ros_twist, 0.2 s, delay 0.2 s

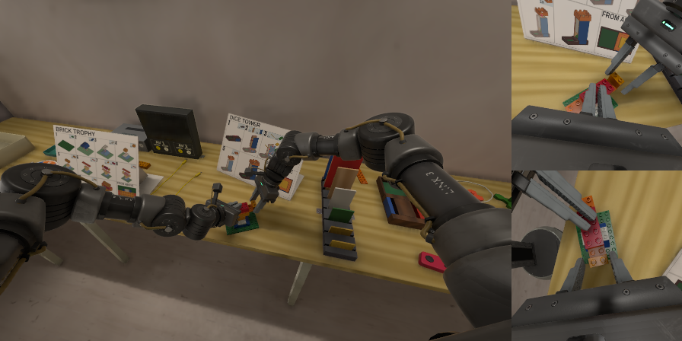R 597 -95 94, -3 43 -90, 100 8 0, 45. L 589 -27 114, 63 -53 -57, -65 -76 0, 6. Base. Camera 129 -15 699, 73 -13 -67, -18 -98 0

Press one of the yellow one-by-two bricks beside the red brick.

right_twist: {linear: {x: -0.004, y: -0.001, z: 0.032}, angular: {x: 0.00, y: 0.00, z: 0.00}}
right_gripper: {position: 0.045}
left_twist: {linear: {x: 0.003, y: -0.006, z: 0.071}, angular: {x: -0.08, y: -0.06, z: 0.01}}
left_gripper: {position: 0.008}
cmd_vel: {linear: {x: 0.000, y: 0.000}, angular: {z: 0.00}}
